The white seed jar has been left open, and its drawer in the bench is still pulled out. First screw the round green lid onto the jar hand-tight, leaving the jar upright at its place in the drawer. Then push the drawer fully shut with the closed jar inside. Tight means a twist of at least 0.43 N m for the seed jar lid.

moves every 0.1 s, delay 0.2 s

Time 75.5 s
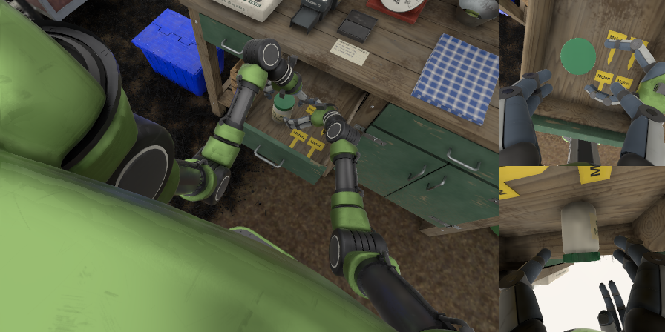C568 R538693382435557550439500421094t500444645i512555646m488555647e552645255 L523672379512595529592500462087t500552645i512448646m488448647e464651297

R537464462490509492500 L476499435521503491500
R537464462491511492500 L476502436521503491500
R537464462493513493500 L479513440519503491500
R536465462494514494500 L482526448517502492500
R534468464496514495500 L489539465512501495500
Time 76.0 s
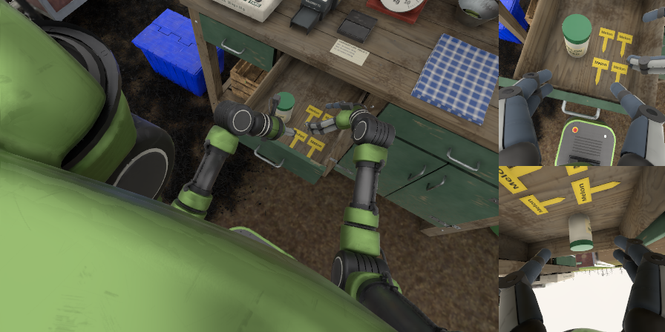C568 R555677366447571546432497426094t500444645i512555646m488555647e554649244 L513671352525579556591500459087t500552645i512449646m488448646e443651255

R531471468498513496500 L495546481
R526476473500510497500 L500544493503500499500
R521481479501508498500 L502537498
R513488487 L501523499
R506494493
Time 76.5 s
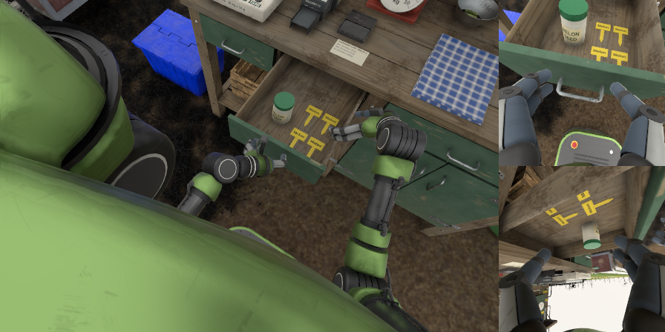C568 R570664352461577551419499441094t500444645i512555646m488555647e553652236 L510686339532567567590500457087t500552645i512449646m488448646e429641237

L500503499
hold
hold
hold
hold
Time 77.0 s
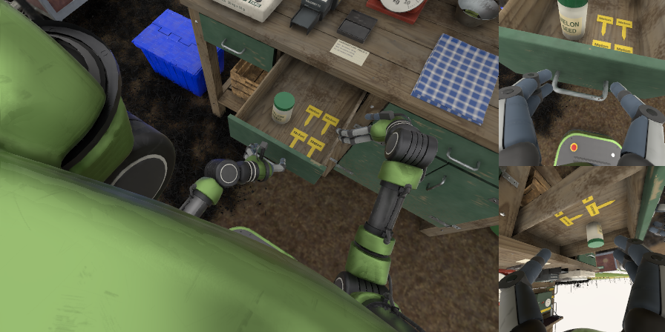C568 R573661349464577553417500445094t500444645i512555646m488555647e553652234 L510692339532567567590500457087t500552645i512449646m488448646e429641238

hold
R499500500
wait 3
L503499505
L508499512
L513499520
L516500525
